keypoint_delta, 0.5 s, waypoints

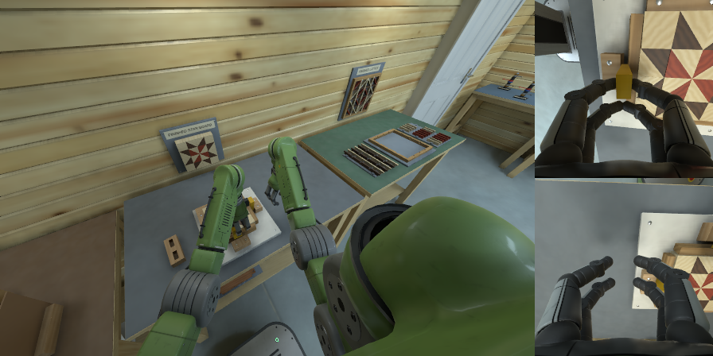R 50 596 486, 0 100 0, -84 0 -55, 28, tips 18 -22 147, 18 22 147, -18 22 147, -18 -22 147. L -107 633 368, 4 99 -10, -50 10 86, 13, tips 18 14 146, 18 -15 146, -18 -7 143, -18 5 143. Base. Camera 731, 0 70 71, 100 0 0

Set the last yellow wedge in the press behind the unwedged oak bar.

R501500500495501498502500503t500500500i500500500m500500500r500500500 L511509483492498511480506533t500489495i500517493m500507496r500493496 B500499500
